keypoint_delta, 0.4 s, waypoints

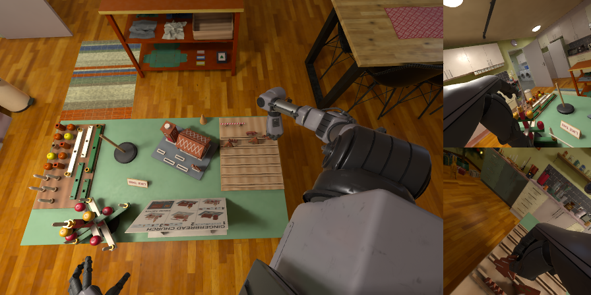R 275 882 414, 0 100 1, 18 1 -98, 1, tips 15 38 124, 21 55 125, 5 53 125, -11 40 62, -27 38 56. L -324 607 -136, -28 82 50, 79 49 -37, 96, tips 15 12 123, 26 -105 124, 5 -106 125, -16 -106 122, -40 -102 103. Base. Head -59 69. Camera 1001, 0 93 36, 100 0 0

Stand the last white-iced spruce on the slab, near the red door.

R444455466503499499496500507t501513495i500494498m500492496r500501496l500500497 L500500500 B500500500 E500500
